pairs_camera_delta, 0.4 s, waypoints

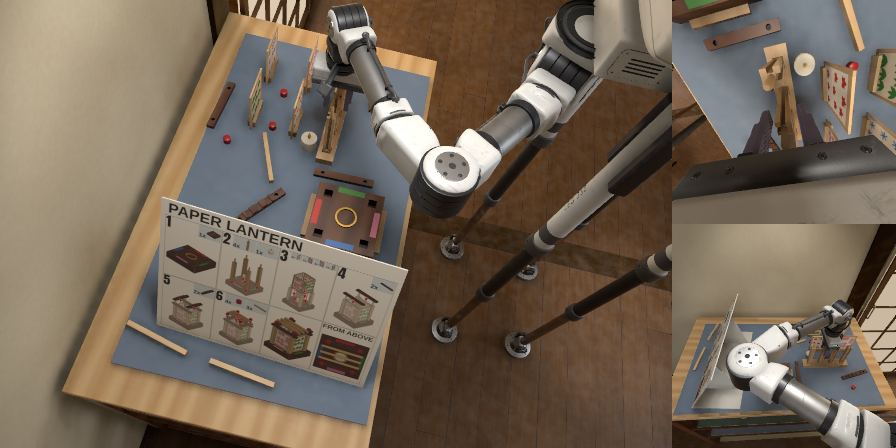R 1 -268 1153, -9 43 90, -98 -21 0, 34. Base. Camera 1852, 10 -43 -90

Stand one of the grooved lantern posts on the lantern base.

position x=+0 y=+0 z=+0 grip=-34
